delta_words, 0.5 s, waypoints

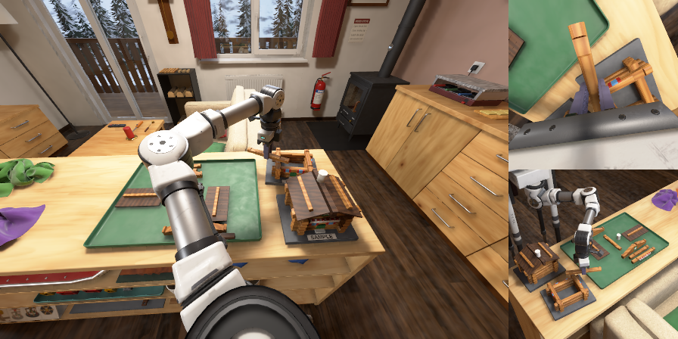R 56 415 554, 0 100 -1, 45 1 89, 19. Base. Camera 529, 0 67 74, 100 0 0

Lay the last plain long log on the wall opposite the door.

R right 110 up 2 away 64 tipaway 1 ccw 21 close 8 B500500500
